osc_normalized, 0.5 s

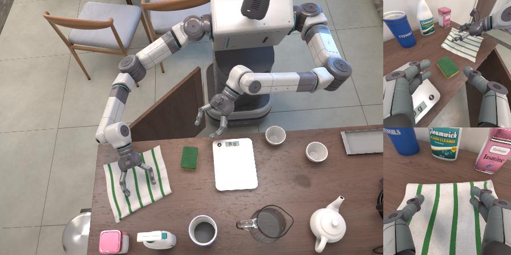R 845 -516 867, 78 26 -57, 37 -93 9, 90, tips 0 -54 146, 12 53 147, -12 53 147. L 663 -237 984, 59 -62 -52, -73 -69 0, 63, tips 0 40 146, 12 -39 146, -12 -39 147. Camera 1113 -227 1971, -42 -6 -91, 4 100 -8

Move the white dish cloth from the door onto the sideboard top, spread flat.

[-0.050, 0.048, -0.157, 0.002, 0.003, 0.014, -0.61, 0.000, -0.036, 0.001, 0.000, 0.029, 0.001, 0.000, 0.029, 0.001, 0.000, 0.000, 0.000, 0.000, 0.000, 0.000, 0.00, 0.000, 0.000, 0.000, 0.000, 0.000, 0.000, 0.000, 0.000, 0.000]
